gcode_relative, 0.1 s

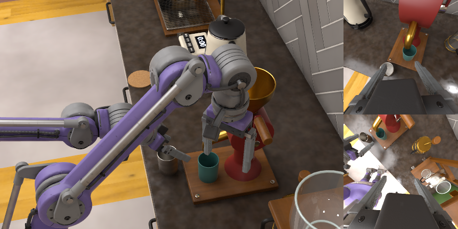R 355 -449 382, 0 0 -100, 0 -100 0, 80. L 479 -232 159, 56 -23 -80, -36 -93 2, 80. Camera -265 -761 1204, 57 41 -71, 55 -83 -4

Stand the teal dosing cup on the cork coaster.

T2 G91 G1 X3.8 Y-13.0 Z-13.1 A-0.4 B-2.0 C-1.2 S80.0
